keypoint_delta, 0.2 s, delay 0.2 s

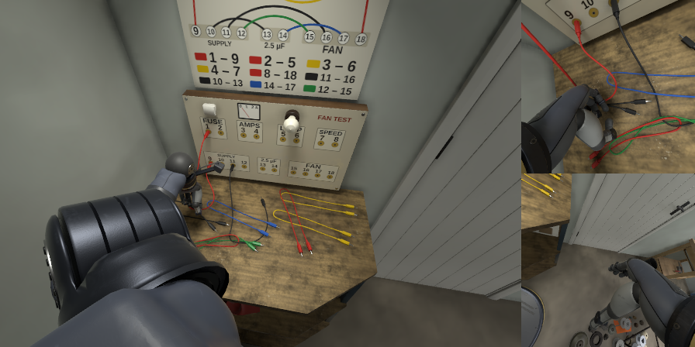R 361 569 -24, -7 99 -13, 68 14 72, 96, tips 15 -12 123, 21 106 124, 4 106 125, -13 107 122, -28 104 102. L -203 650 449, 10 88 -47, 22 -48 -85, 6, tips 17 -32 106, 18 -63 108, 6 -43 74, -10 -40 66, -21 -39 59. Base. Head 49 46. Camera 728, 0 72 70, 100 0 0

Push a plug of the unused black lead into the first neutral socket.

R500500500t500500500r500500500 L498534493504483478533489483t500500500i499501501m500499500r500500499l501500499 B500500500 E499500
